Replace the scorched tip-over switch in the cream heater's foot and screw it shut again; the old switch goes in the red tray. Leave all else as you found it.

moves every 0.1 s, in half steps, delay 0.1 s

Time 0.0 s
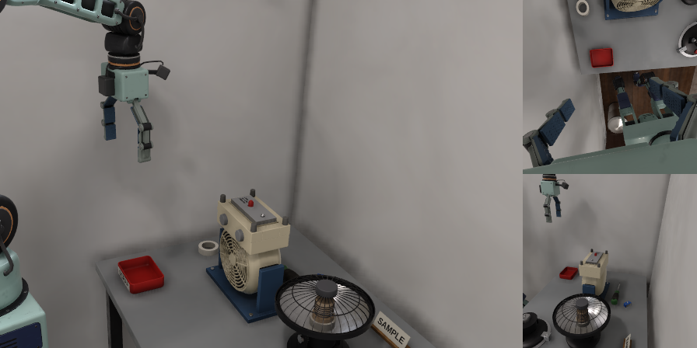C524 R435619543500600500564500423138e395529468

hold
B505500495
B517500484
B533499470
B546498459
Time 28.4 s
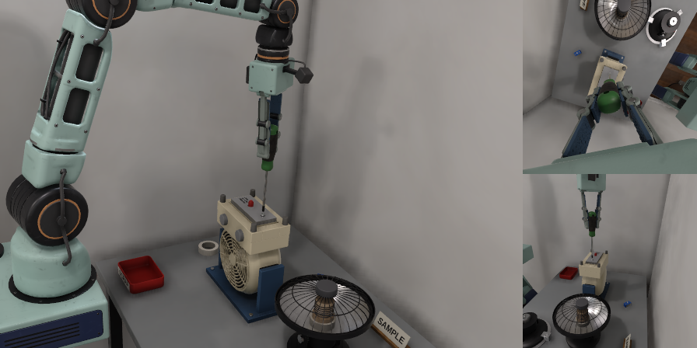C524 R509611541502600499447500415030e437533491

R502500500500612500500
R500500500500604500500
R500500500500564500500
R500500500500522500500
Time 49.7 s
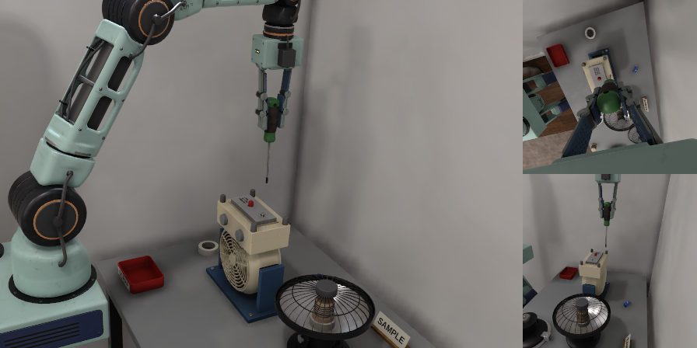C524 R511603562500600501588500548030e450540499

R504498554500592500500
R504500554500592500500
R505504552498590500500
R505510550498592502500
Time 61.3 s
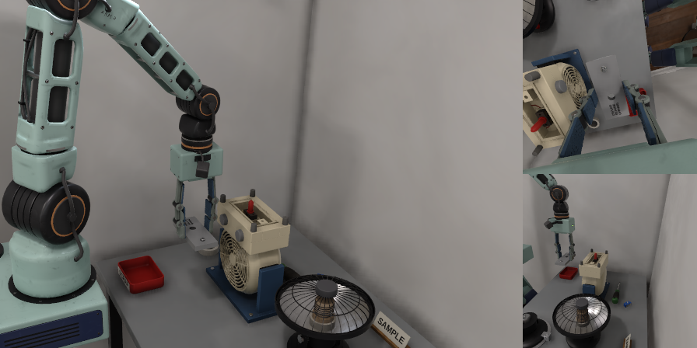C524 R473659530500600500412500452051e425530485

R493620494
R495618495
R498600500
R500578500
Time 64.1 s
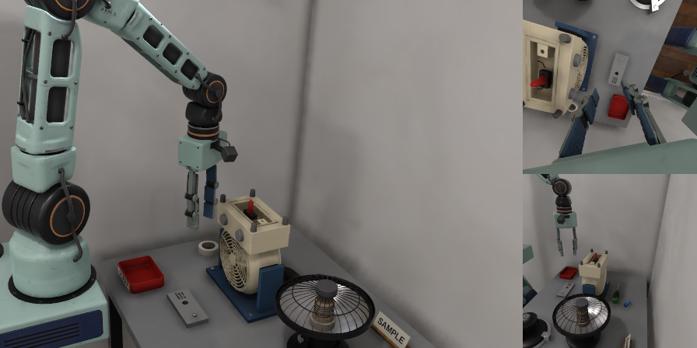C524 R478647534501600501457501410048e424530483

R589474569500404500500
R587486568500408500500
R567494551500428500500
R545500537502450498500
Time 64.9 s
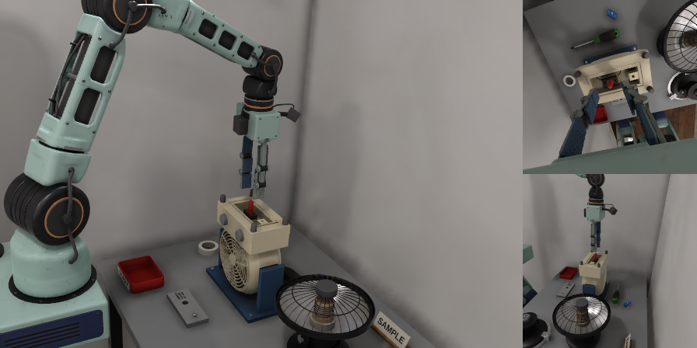C524 R503640553499600500548500412048e441537501

R500522500
R500546500
R500554500
R500548500
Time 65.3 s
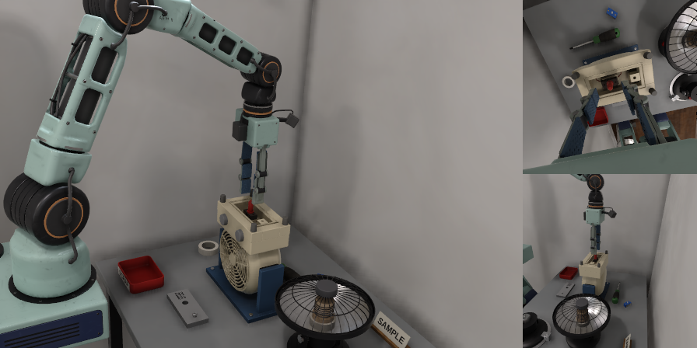C524 R503643553500600500548500412048e442538502

R500538498
R500524500
R498512500
R498504500500500500480
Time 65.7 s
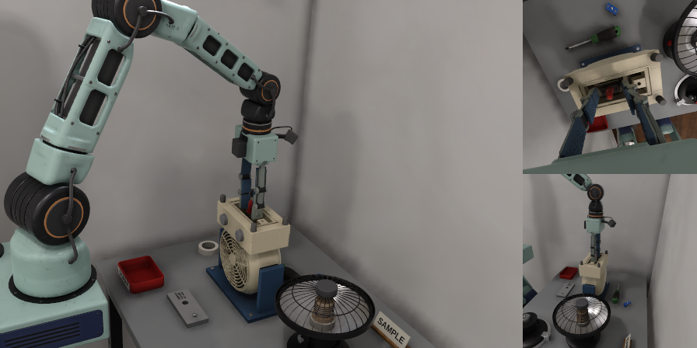C524 R503653553500600500548500412048e444539505

R500500500
hold
hold
hold
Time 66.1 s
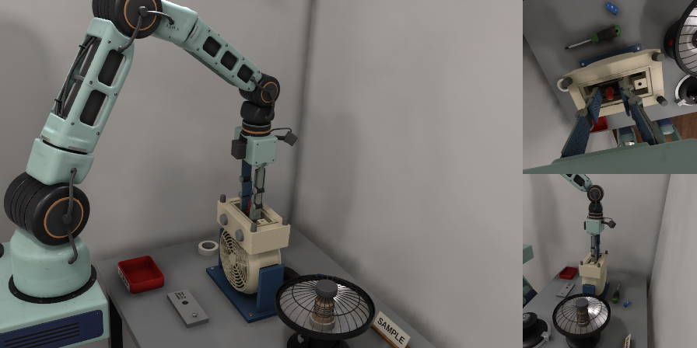C524 R503654553500600500548500412035e444540505

hold
R500498500
R500486500
R500472500
R500462500
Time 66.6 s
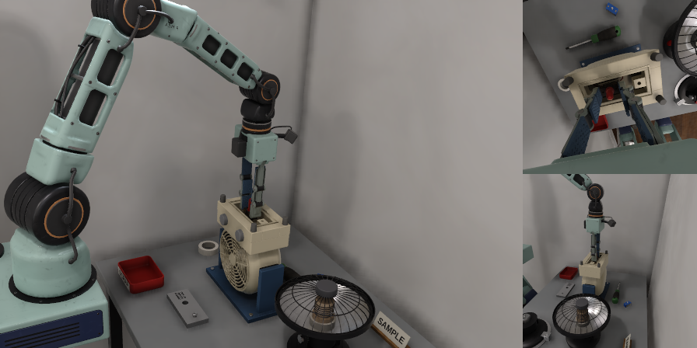C524 R503652553500600500548500412035e444539504

R500458500
R500462500
R500474500
R502486500
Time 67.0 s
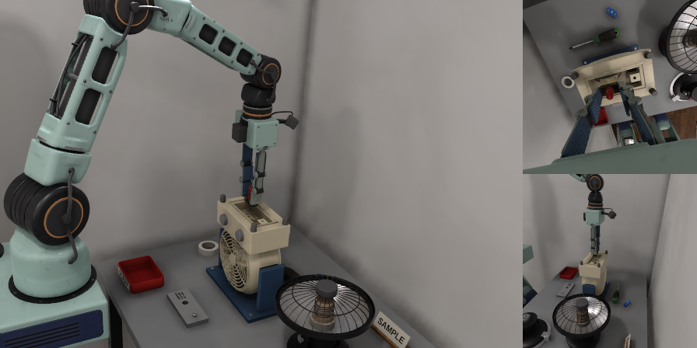C524 R503644553500600500548500412035e442538502

hold
hold
hold
R482486500
R457474501
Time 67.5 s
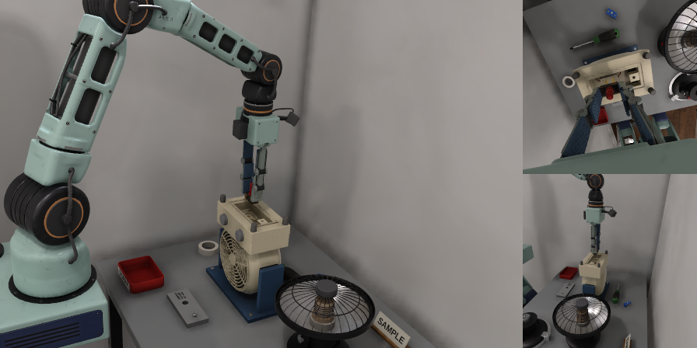C524 R503642553500600500548500412035e441537501

R421480503
R393494503
R378500504500498500500
R374500503
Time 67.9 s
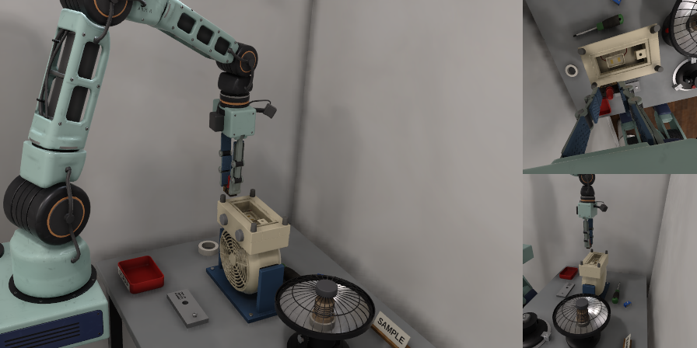C524 R487639554500600500548500412035e432533495

R374508503
R380520504
R387542504
R399566502
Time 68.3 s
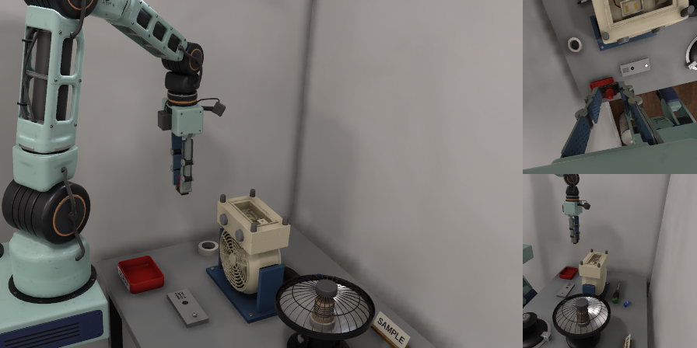C524 R460641555501600500549500413035e422530486

R421588503500500502500
R444606504
R465614502
R482612500
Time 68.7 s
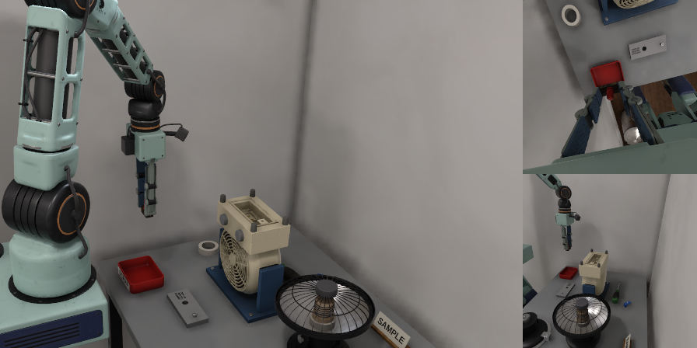C524 R442659555500600500549499413035e422531493

R492586500
R498560500
R502528500
hold
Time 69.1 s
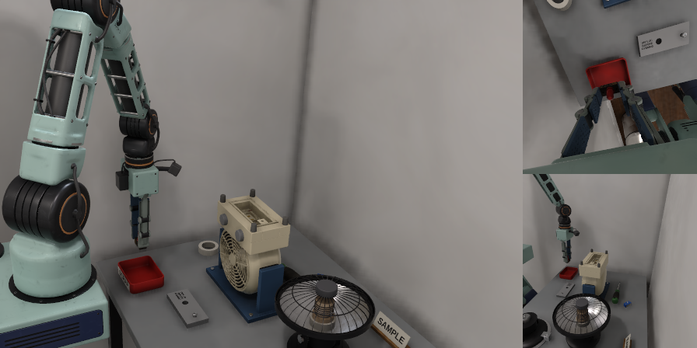C524 R439679556500600500549500413035e427536507

R500500498
hold
R500504500
R500522500
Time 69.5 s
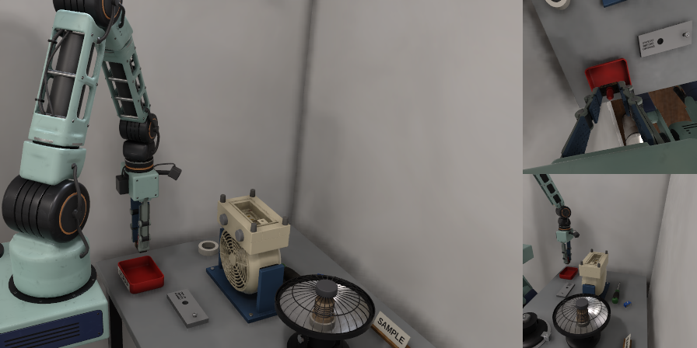C524 R439680555500600500549500413035e427537508

R500544502
R500562502
R498570502
R498562502
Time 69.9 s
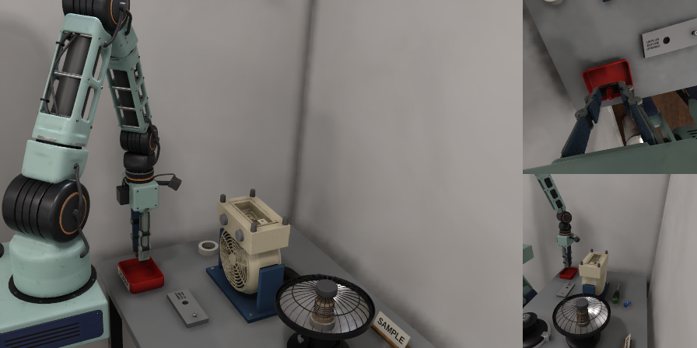C524 R439689556500600500549500413035e430541516

R498548502
R500534500
R500522500
R500510500
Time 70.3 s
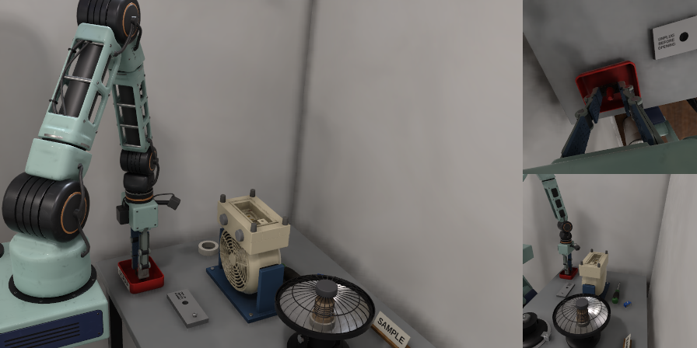C524 R439700556500600500549500413035e432548526

R500502500
hold
hold
R500500500
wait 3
R500500500500500500510
R500500500500500500507
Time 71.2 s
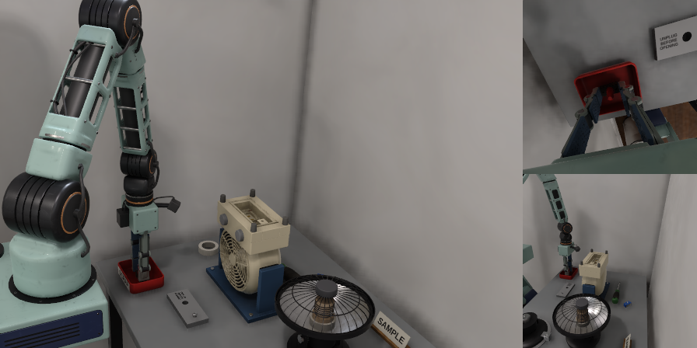C524 R439701556500600500549500413035e432548527

hold
hold
R500496500
R500486500
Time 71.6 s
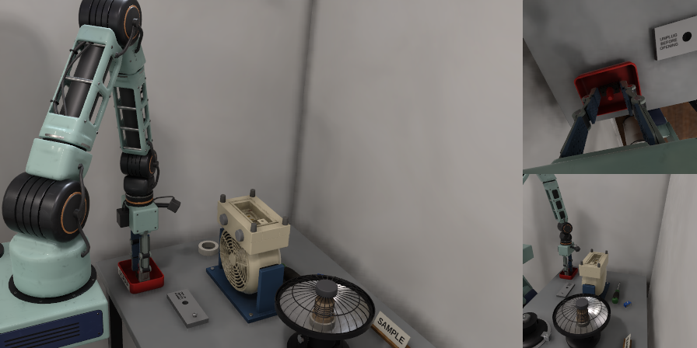C524 R439701556500600500549500413042e432548527

R498478500
R498478498
R500482498
hold
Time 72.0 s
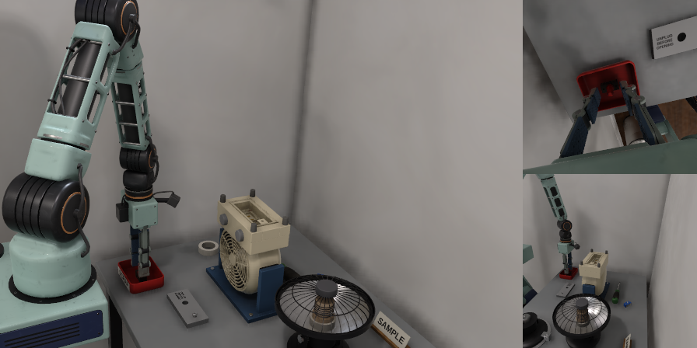C524 R438697556500600500549500413042e431546524

R500498500500500500466
hold
hold
hold
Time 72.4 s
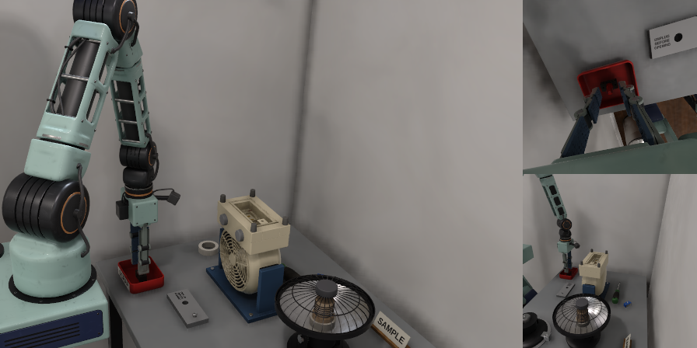C524 R438696556500600500549500413038e431545523

hold
hold
R500492500
R500472500500500500497
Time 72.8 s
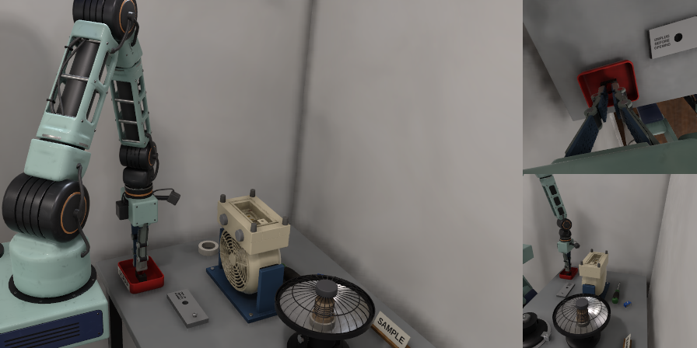C524 R438696556500600500549500413011e431545523

R500456500500500500497
R500454500500500500497
R500462500500500500497
R500482500500500500497
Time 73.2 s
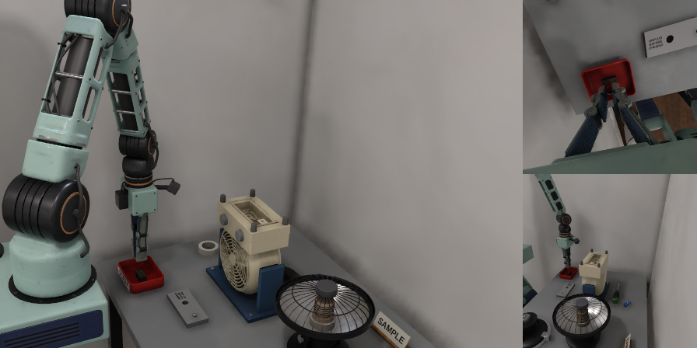C524 R438688556500600500549500413011e429540515

R500496500500500500497
R500500500498500500497
R500500500498500500497
R500500500500500500497
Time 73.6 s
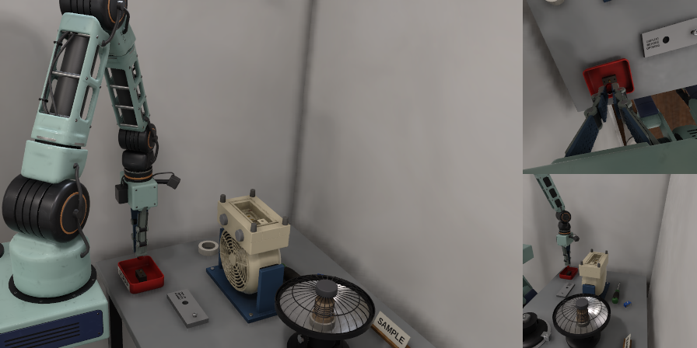C524 R438686556500600500549500413011e428539513

R505492503500500500497
R513472513500504500497
R528446522500506500497
R544418532500510500497
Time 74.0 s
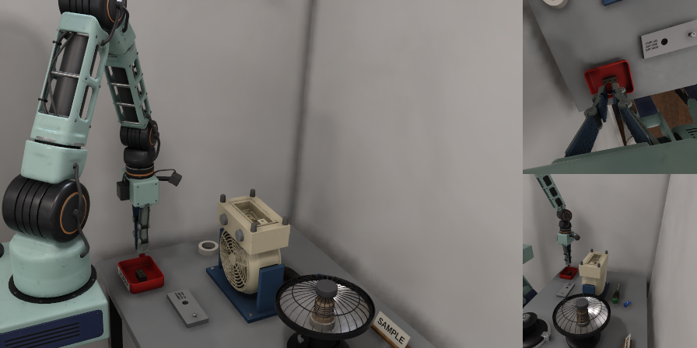C524 R440683557500600500548500412011e428538512

R557402537500514500497
R568402537500514500497
R578406536500516500500
R589412532500518500500
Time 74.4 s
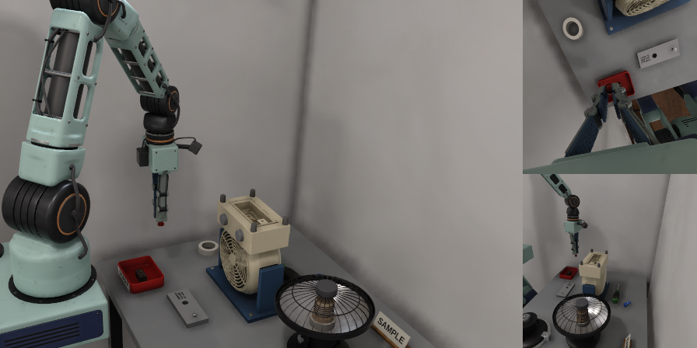C524 R451663564500600500540500408011e428535503

R597420525500518500500
R607432517500518500500
R612446510500518500500
R621458506500520500500
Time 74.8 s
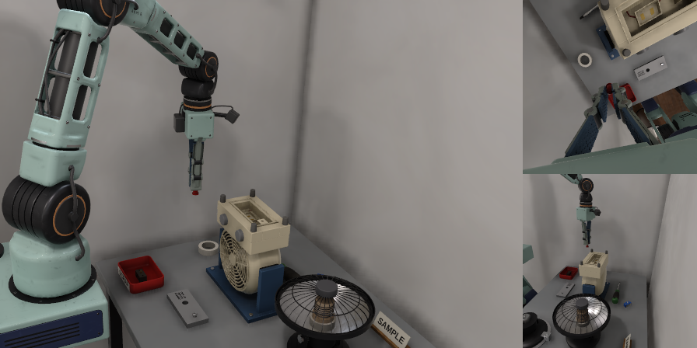C524 R472645570500600500527500404011e432535502

R623470498500520500500
R626482493500520498500
R628492487500520498500
R626504485500520498500
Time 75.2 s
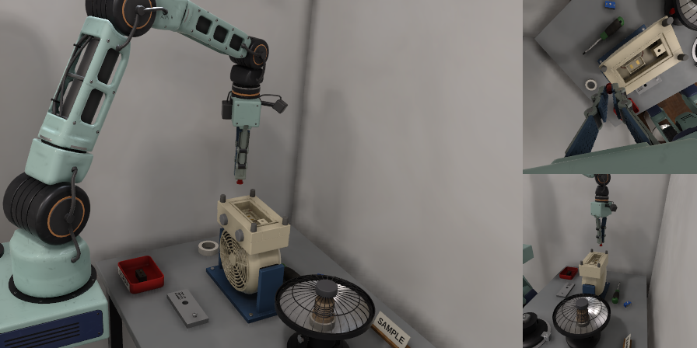C524 R496638570499600500514500401011e443540508

R626516485500520498500
R620530483500520498500
R616548485500520498500
R605570486500520498500
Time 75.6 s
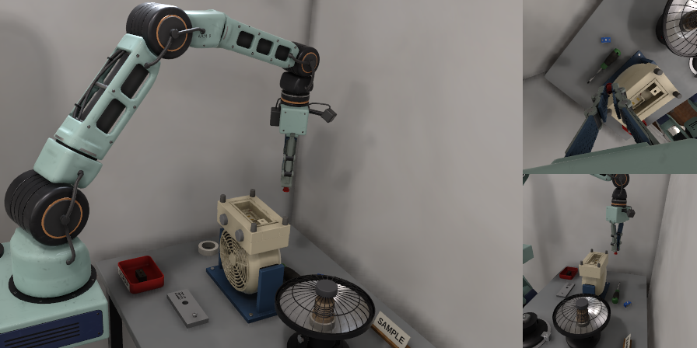C524 R526641566499600500497500400011e459551514

R590588489500520498500
R567602492500518498500
R548616494501516496500
R529622498501512496500
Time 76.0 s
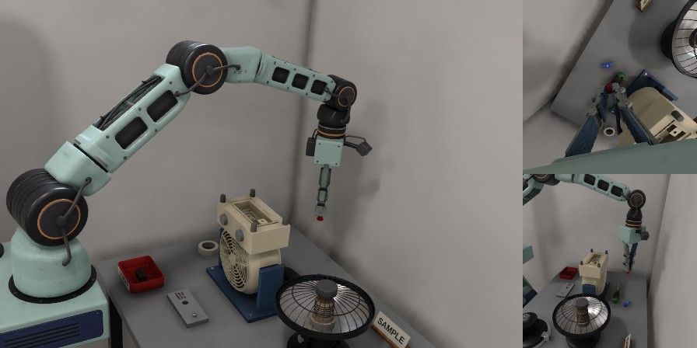C524 R546659563499600499482499402011e474568519

R515614499500510498500
R506586501
R500548500502504498500
R498522500
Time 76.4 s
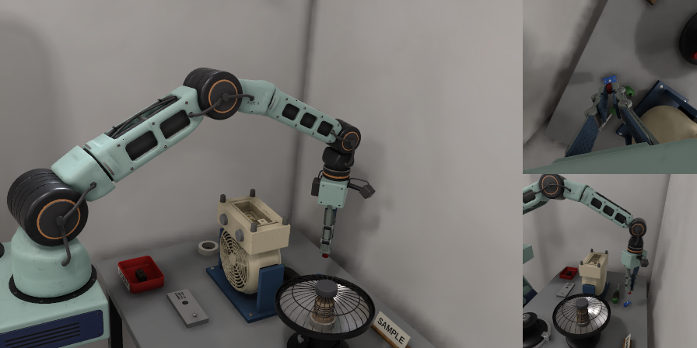C524 R551682562500600499475499403011e480580522

hold
R498498502
R498498502
R498506502
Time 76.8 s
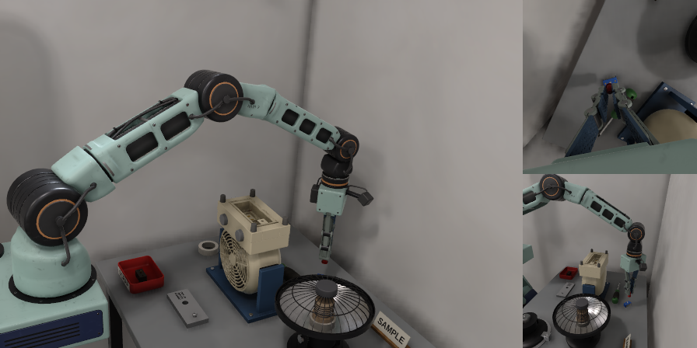C524 R551685562500600500474501403011e480580522

R493522503
R491536504
R493542503
R496538501
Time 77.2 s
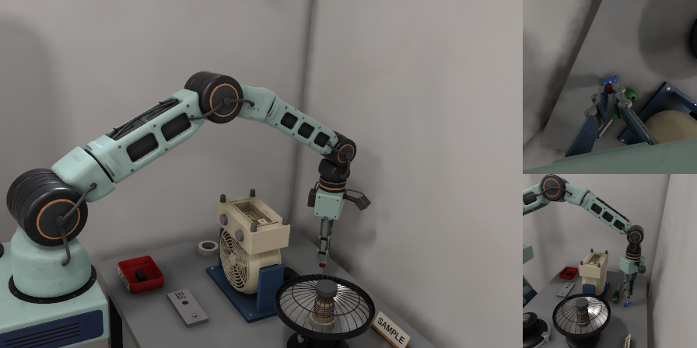C524 R549690563500600500474500403011e480582523

R500528500
R500518500
R500514500
R500510500
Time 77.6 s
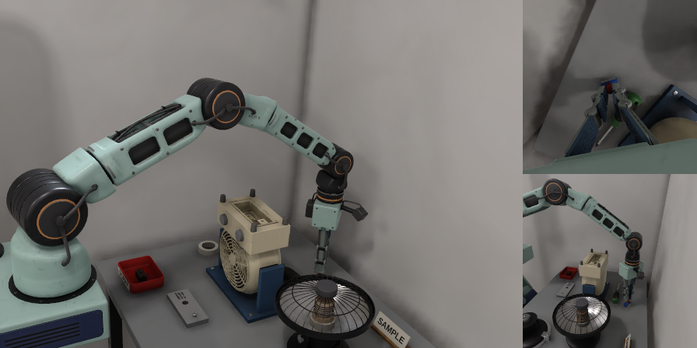C524 R549696563500600500474500403011e482585524

hold
R500502500
hold
R500502500500500500497
R500502500500500500537
hold
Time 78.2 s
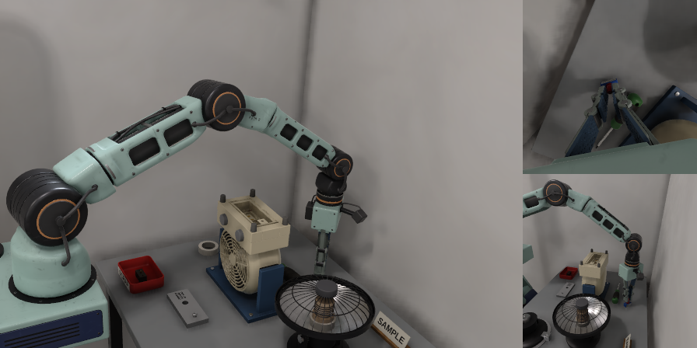C524 R549697563500600500474500403011e482585524

hold
hold
hold
hold
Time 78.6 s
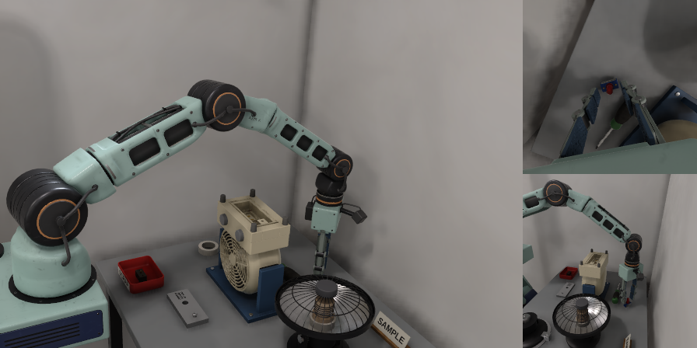C524 R549698563500600500474500403044e482585524

R502504498
R502514498
R502522498
R502522500
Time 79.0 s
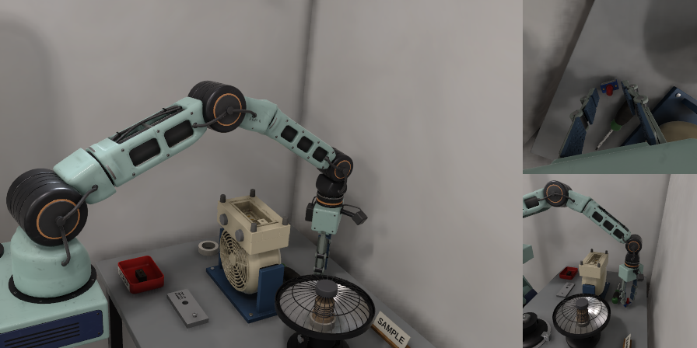C524 R549698563500600500474500403048e482586524

R502516500
hold
R500500500500500500480
hold
